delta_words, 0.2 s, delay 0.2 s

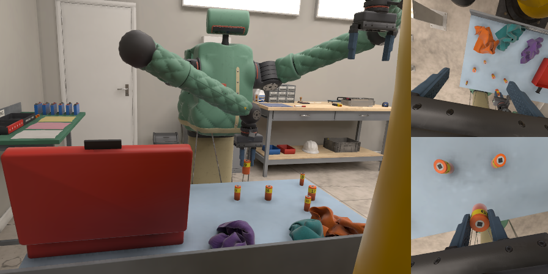R 186 385 1215, 0 100 0, -98 0 -21, 32. L 488 -48 950, 0 100 0, -97 0 -22, 110. Base. Camera 504, 1 22 97, 100 -4 0

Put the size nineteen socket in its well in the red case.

R left 78 up 18 near 39 tipaway 0 close 31 L left 1 near 1 tipaway 0 B500500500
